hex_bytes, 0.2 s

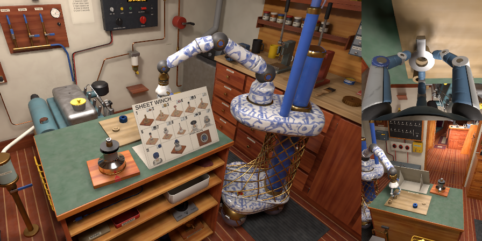R -81 725 1321, -1 100 0, -100 -1 -6, 50, tips 0 -33 146, 29 16 146, -28 16 146. Base. Camera 793, 2 53 85, 100 -3 0

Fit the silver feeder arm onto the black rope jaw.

7687B067A81580F7FFBF6800800800800800800800800800800800800
